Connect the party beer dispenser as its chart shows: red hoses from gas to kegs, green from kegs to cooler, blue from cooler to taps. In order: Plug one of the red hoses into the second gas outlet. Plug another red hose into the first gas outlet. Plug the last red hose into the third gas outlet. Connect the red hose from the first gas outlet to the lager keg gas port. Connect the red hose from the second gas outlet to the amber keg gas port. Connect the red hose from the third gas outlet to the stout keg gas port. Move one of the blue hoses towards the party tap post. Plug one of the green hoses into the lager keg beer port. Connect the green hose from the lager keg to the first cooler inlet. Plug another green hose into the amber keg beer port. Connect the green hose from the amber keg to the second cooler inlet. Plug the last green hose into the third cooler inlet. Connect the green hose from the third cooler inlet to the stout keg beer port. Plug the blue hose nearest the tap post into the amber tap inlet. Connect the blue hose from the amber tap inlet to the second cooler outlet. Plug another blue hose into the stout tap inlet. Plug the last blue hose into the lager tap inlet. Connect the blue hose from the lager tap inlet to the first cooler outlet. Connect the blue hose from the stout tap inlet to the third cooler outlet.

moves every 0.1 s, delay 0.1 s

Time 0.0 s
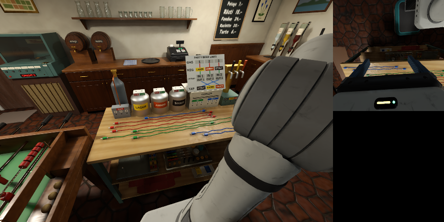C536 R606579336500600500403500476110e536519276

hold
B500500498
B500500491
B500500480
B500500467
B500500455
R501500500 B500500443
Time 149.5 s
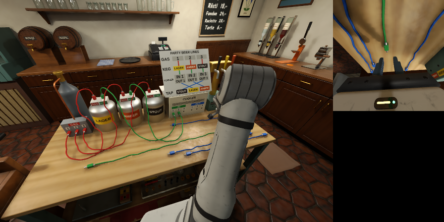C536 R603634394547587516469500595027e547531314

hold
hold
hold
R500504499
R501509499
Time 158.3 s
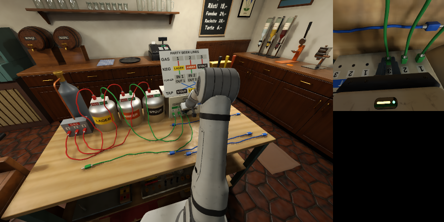C536 R536638429486587548404500472017e535535324

hold
hold
hold
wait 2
R500497499
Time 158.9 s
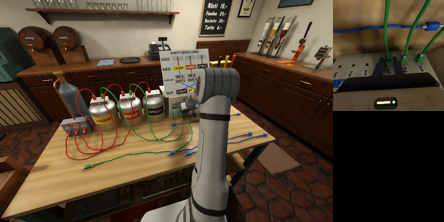C536 R536638429486587548404500472027e535535324

R501492496
R500484489
R497477480
R484477466500496500500
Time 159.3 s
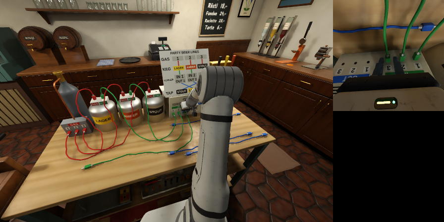C536 R536632424486587548404500472027e534531318

R469482454500492500500
R459487448500487500500
R455490447500482500500
R454491447500479500500
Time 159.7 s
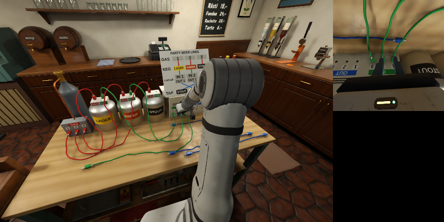C536 R520626404478587545410501456027e530524300

R454491446499478500500
R454491446499477500500
R454492446499477501500
R452492447500477501500
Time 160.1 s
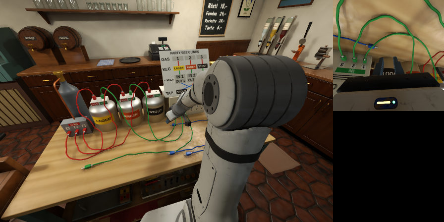C536 R501622381465587536429501430027e528520283

R450492449500477501500
R447494453499477500500
R444495456499477500500
R440496461499477501500
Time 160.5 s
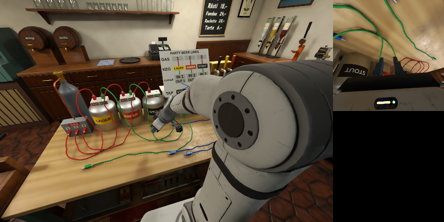C536 R479619361456587523455501411027e528519273

R438496464499476501500
R436498470500476501500
R434498474500477501500
R433500476499477501500
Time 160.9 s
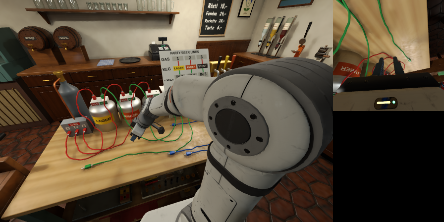C536 R456618349451587509483501401027e526519275

R433502477499477501500
R434504477500477501500
R434507476500478501500
R435512475500479501500
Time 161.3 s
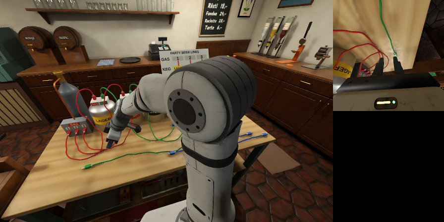C536 R425620338451587490520500402027e511522288

R438517475500481501500
R448522478500487501500
R459526482499492501500
R475524489
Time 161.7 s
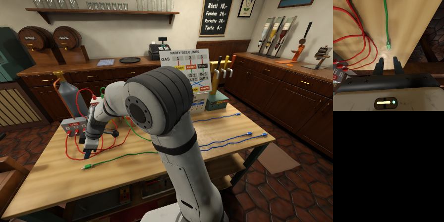C536 R403628329454587480539500408027e494528295

R489520496
R497512499
R499507500
hold
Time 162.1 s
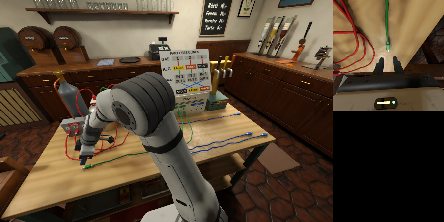C536 R400634328454586480540500408027e490531296

hold
hold
R501504500
R501509500
R502516500501501499500
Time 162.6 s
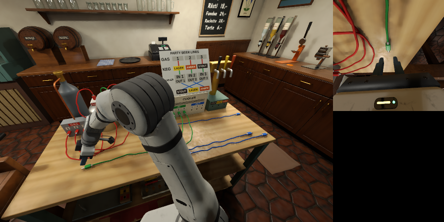C536 R400636328453586480540500408027e489531297

R503521500501502499500
R502521500
R501519501500501500500
R501515500
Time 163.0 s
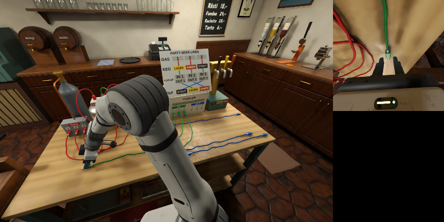C536 R401644328454587481538500408027e486533299

R501511500
R500507500
R500504500
hold
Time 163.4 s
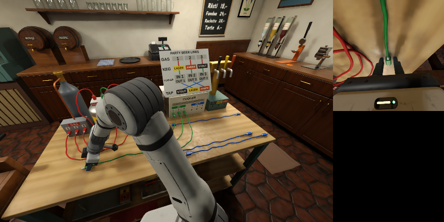C536 R401648328454587481538500408027e485535300

hold
R500502500500500500473
hold
hold
hold
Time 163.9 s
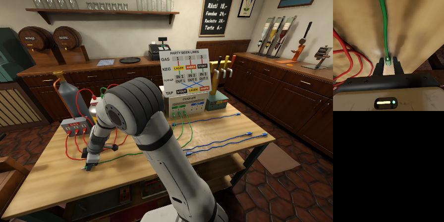C536 R401648328454586481538500408017e485535300

hold
hold
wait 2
R499498501
R499491501
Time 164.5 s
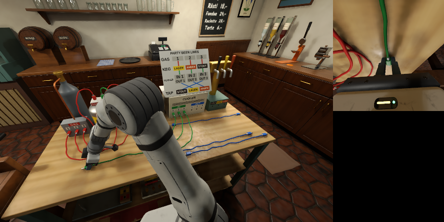C536 R401648328454587481538500408015e485534300

R501473503
R506457507501499499500
R515449517504498496500
R523448527508496493500
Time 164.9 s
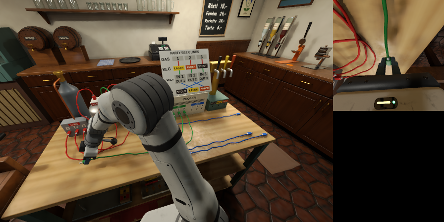C536 R404633331456588483539502408015e493530296

R528447533512493490500
R530447535515491487500
R530448537516490485500
R530448537517490484500
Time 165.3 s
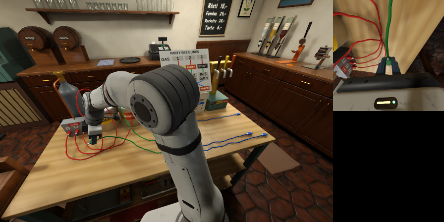C536 R416610346473596497551512415015e501525292

R530448537517490484500
R531447537517490485500
R533448538518490485500
R536450538518490485500
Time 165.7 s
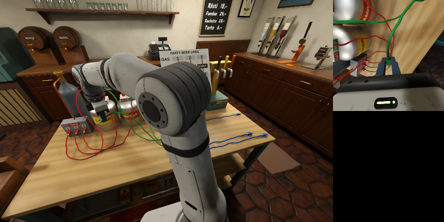C536 R430588362493598519566519428015e505524291

R541454538517490485500
R547460539517490485500
R553469537518490484500
R558478536518490484500
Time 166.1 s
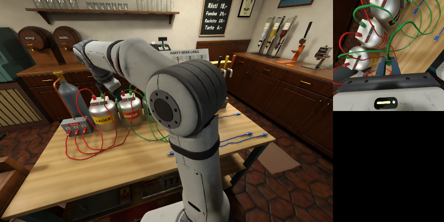C536 R449571378508590542580519443015e511522288

R560488536517490485500
R559496540517490485500
R550502548518490484500
R540506556518489484500
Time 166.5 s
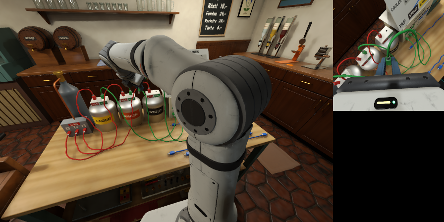C536 R473568395519574565590513459015e519520284

R529511563517490485500
R520513565515491486500
R510517563512492489500
R505520556509494493500
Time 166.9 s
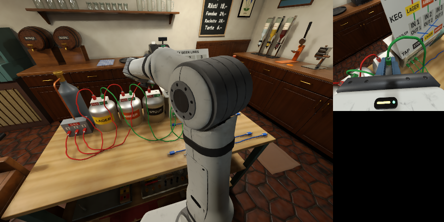C536 R482573421522555581596502473015e515523295

R504522540505497496500
R503521524
R501515511
R501509505500499500500
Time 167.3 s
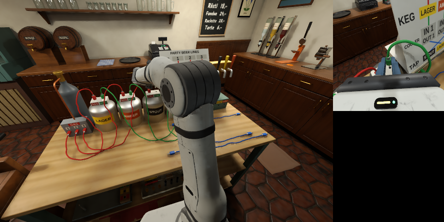C536 R484581433521550584597500476015e512527304

R501505502
hold
hold
hold
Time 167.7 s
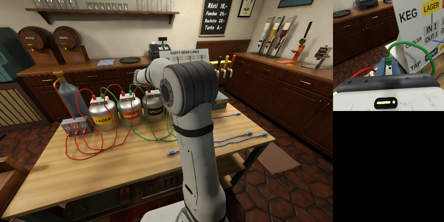C536 R484582434521550584597500476015e512527305

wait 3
R500501500
R500503500
R501505499501500500500
R501505499
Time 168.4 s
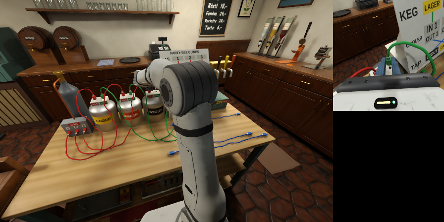C536 R484584434521550584597500476015e511527305

R501504499
R501505500
R501505500
R500505500
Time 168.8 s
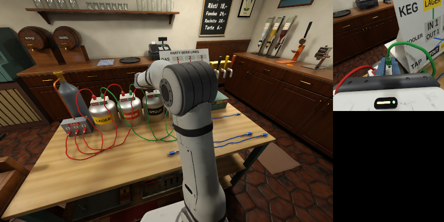C536 R484586434521550584597500476015e511527305

R500504500
R500504500
R500505500
R500506500
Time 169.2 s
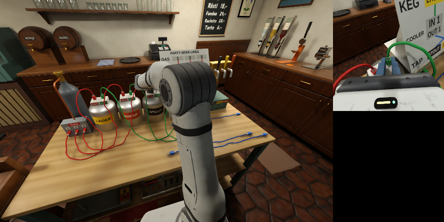C536 R484588434521550584597500476015e511527306

R500506499
R500506499
R500507499
R500508500
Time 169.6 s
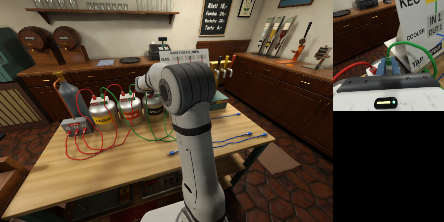C536 R484590434521549585597500476015e511528306

R500508500
R500509500
R500511500
R500513500
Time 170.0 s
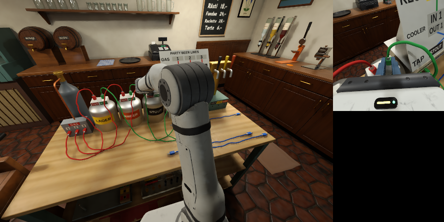C536 R484591434521548585597500476015e510528307

R500512500
R500514500
R500501501499500500500
hold
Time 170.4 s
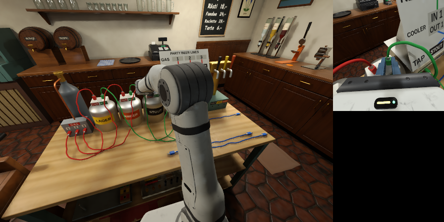C536 R484591434521547586597500476015e510528307

R500501500
hold
hold
hold
R500501500498500500500
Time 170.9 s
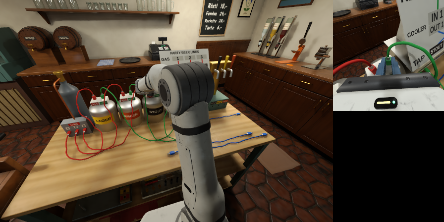C536 R484591434521548585597500476015e511528307

R500500500
hold
hold
R500500499500501501514
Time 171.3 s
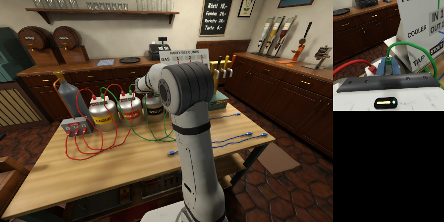C536 R484591434521549584597500476015e511528307

R500500499500501501512
R500500499500500500500
hold
hold
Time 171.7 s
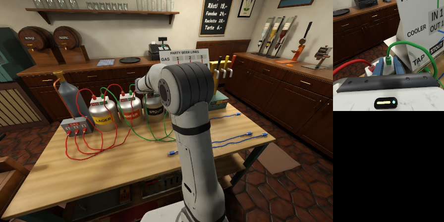C536 R484591434521549584597500476027e511528307

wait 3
R499498497
R499494492
R500484483501500501500
R506473477503502503500
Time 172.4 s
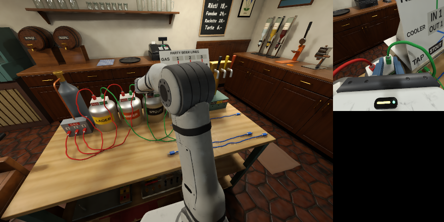C536 R484590431521549584597500476027e512526303

R524463484505508509500
R541460497507514515500
R549466505508518519500
R547474504508520520500
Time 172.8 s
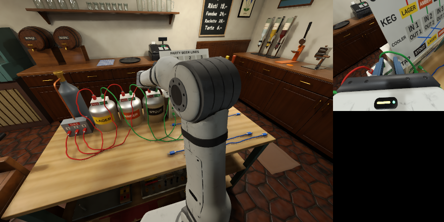C536 R496575427525546585591518463027e518523295

R544481503508521521500
R543486504508521521500
R543490504507521521500
R544493503507521521500
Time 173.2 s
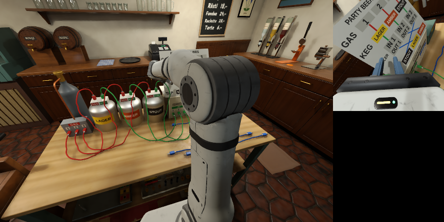C536 R515567428537546581566549443027e522522294

R545496502508521520500
R545497503508522520500
R545499503508522519500
R545501503509522519500
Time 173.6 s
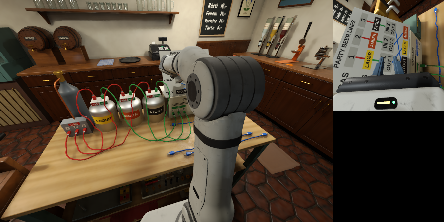C536 R534565430547549573528571435027e524523297

R545502502510522519500
R545502502510522518500
R544504502510522518500
R544507503510523518500
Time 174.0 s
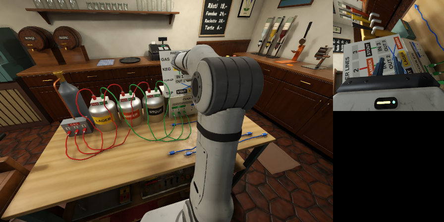C536 R553566431555554564486582444027e527524302

R544509502510523517500
R544512502510523516500
R543515502510523516500
R542517503510524516500
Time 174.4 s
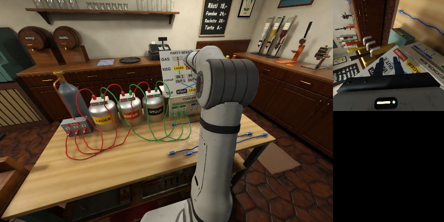C536 R570570431560559554454581464027e531526307

R542521502510524516500
R541523502511524515500
R539525501511524515500
R538528501510524515500
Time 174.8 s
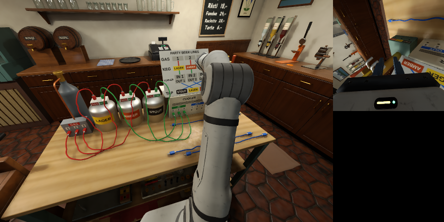C536 R590580433562567541426568502027e538532319

R537530502510524514500
R536530502511525514500
R535530502511525513500
R536530501511525512500
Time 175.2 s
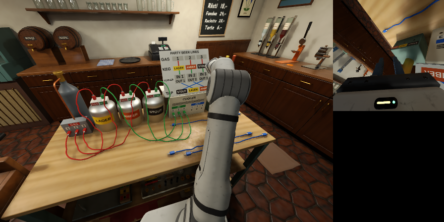C536 R603591433561574531421550535027e544537326

R536531502511525512500
R535531502512526512500
R535531502512526511500
R536531502512525510500
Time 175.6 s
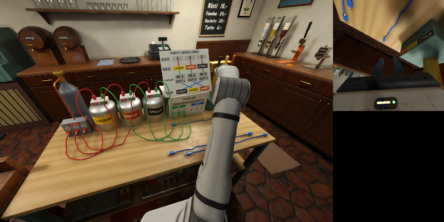C536 R618604434556580521434528570027e553547335

R539533503512525510500
R542536503512525509500
R542539504510521507500
R538538503507515504500
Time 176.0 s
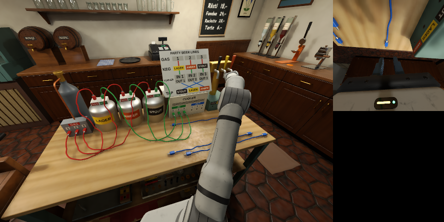C536 R637621435550585514467504594027e567564345

R525531502503509502500
R512523501500504501500
R503514500
R501509499
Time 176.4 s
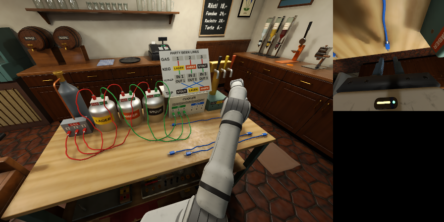C536 R647633436549586511479499598027e572574348

R500503500500499500500
R500500500
hold
hold
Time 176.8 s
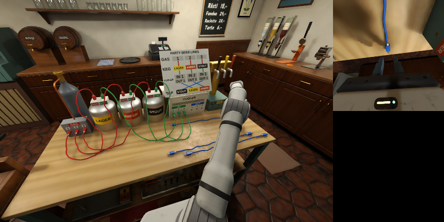C536 R647635436549586512478499597027e572574348

hold
hold
R500503500
R501508500499500500500
R501516501
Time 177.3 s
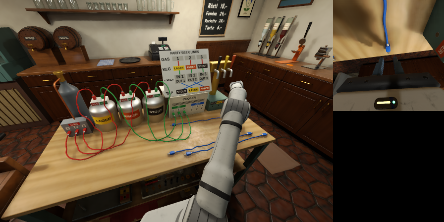C536 R647636436549586511478500597027e573575349

R501521501
R501522501
R501518500
R500514500
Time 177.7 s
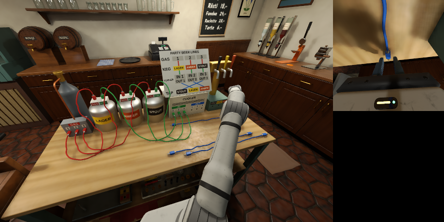C536 R647645436549587511478500597027e573578350

R500511500
R500507500
R500504500
hold
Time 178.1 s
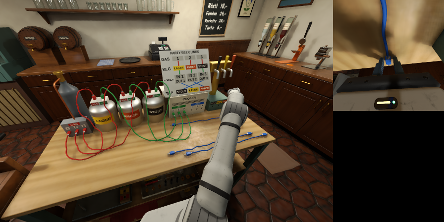C536 R647648436549587511478500597027e574579350

R500501500
R500500500500500500473
hold
hold
hold
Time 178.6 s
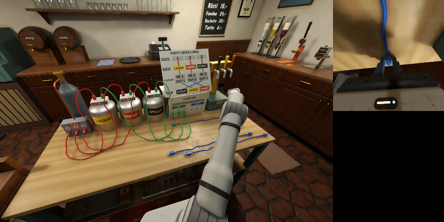C536 R647648436549586511478500597016e574579351

hold
hold
R500496500
R501491499
R508482497501496500500
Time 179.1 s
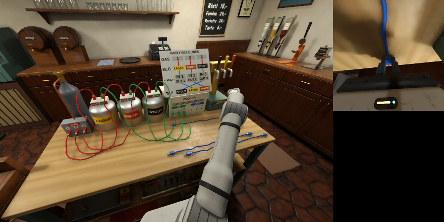C536 R647647436549587511478500597015e573578350

R517476495501491498500
R529474491503483496500
R537477488505475495500
R542478487505472494500
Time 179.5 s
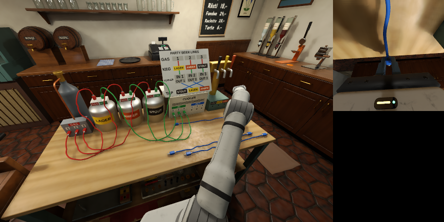C536 R656638434549584523460499592015e578570342

R541480487505472494500
R537482489505474494500
R535482488505475494500
R535481488505475494500
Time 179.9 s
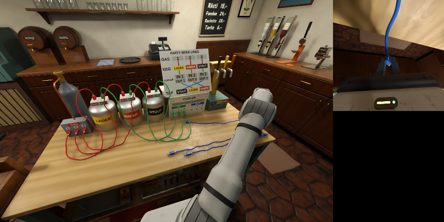C536 R672630429542578547428497569015e587567333

R534482488504475494500
R525484490503478495500
R510489495501482495500
R480500504498483494500
